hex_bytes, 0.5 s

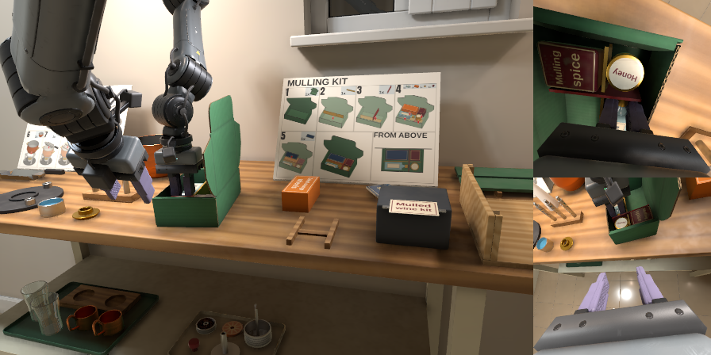R -240 204 619, 0 78 63, 98 12 -15, 50. L -208 311 848, 0 100 1, -99 0 15, 19. Base. Camera 336, -2 30 95, 100 6 0

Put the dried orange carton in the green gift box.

80080080080080080077C804800805800800800A44800800800
